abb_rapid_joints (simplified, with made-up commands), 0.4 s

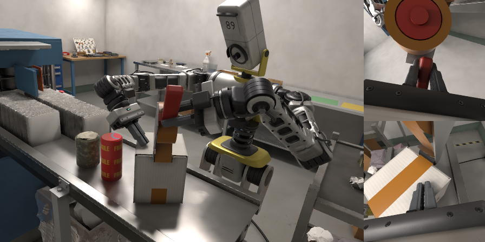R joints 87 29 -78 62 -53 80 -69, 543 -61 190, -13 73 -67, 98 18 1, 4. L joints 77 29 -38 72 96 -69 13, 616 95 335, 41 -83 -38, 53 56 -64, 22. Torso joints 473. Base. Camera 1035 467 541, -74 -58 -36, -64 76 10
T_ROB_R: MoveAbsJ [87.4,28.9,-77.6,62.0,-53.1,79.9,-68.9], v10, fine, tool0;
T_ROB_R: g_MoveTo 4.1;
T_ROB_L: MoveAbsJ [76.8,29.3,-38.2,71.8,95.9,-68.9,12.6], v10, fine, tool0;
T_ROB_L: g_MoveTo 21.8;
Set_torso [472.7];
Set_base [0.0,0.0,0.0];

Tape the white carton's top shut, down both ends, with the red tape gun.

T_ROB_R: MoveAbsJ [87.0,28.6,-78.1,61.9,-53.7,79.9,-68.9], v20, fine, tool0;
T_ROB_R: g_MoveTo 7.0;
T_ROB_L: MoveAbsJ [72.5,28.0,-35.1,64.7,101.2,-69.2,9.5], v100, fine, tool0;
T_ROB_L: g_MoveTo 0.1;
